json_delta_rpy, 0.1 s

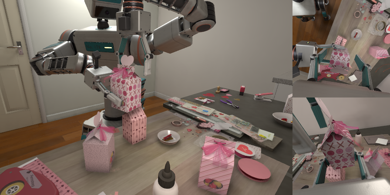R 560 400 942, 24 91 -34, 97 -26 0, 71. L 521 410 1035, -1 1 -100, 26 97 0, 106. Camera 1026 663 1133, -87 -35 -33, -38 92 3

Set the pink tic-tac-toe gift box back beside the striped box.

{"right": {"position": {"x": 0.5, "y": -0.5, "z": 0.0}, "grip": 0.48}, "left": {"position": {"x": 0.6, "y": 0.0, "z": -8.4}}}
